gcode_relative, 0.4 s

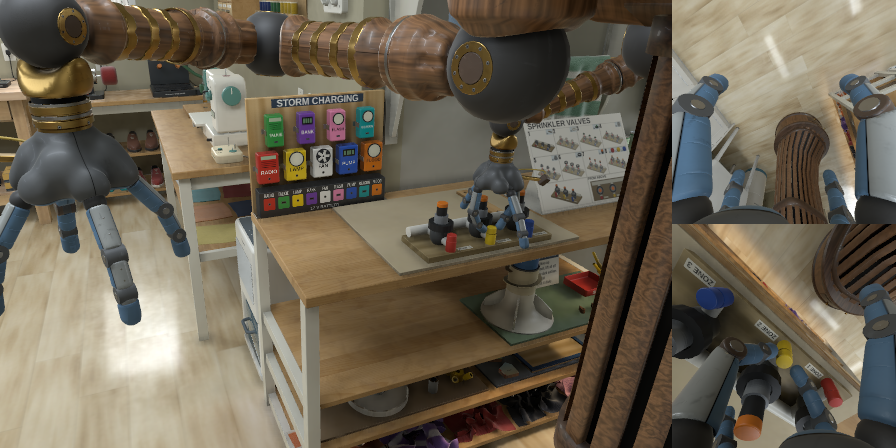R 427 -367 80, 0 0 -100, 36 93 0, 31, tips 0 -26 179, 131 0 169, 1 26 178, -133 0 168. L 376 624 327, -1 0 -100, 100 -1 -1, 195, tips 0 110 179, 110 0 179, 0 -110 179, -110 0 179. Camera -231 768 639, 68 -60 -41, -66 -75 0

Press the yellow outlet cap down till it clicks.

T1 G91 G1 X-1.1 Y0.1 Z15.8 A0.0 B0.0 C0.0 S21.7
T1 M100 (thumb) 0.0 5.0 -0.1
T1 M100 (index) 10.6 0.0 -8.7
T1 M100 (middle) 0.0 -4.3 0.0
T1 M100 (ring) -5.3 0.0 -4.4
T2 G91 G1 X-0.1 Y0.0 Z0.0
